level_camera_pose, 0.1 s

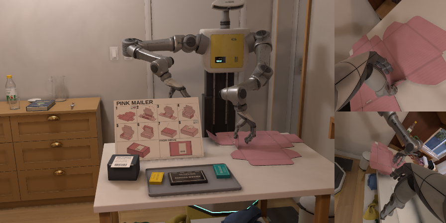R 53 441 1896, 0 100 0, 90 0 -44, 104, tips 9 -10 133, 25 113 135, 6 113 135, -11 114 131. L 368 584 1686, -37 93 0, -93 -37 -4, 46, tips 13 -20 134, 25 -81 136, 6 -82 135, -11 -82 131. Base. Camera 633, -1 25 97, 100 2 0
R513610724500600500590500456104t500500500i500500500m500500500r500500500 L592646671463593500407463496046t500500500i500500500m500500500r500500500 B500500500

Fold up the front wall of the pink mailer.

Rm500500501r500501500 L592644671463593500407463496045r499500500
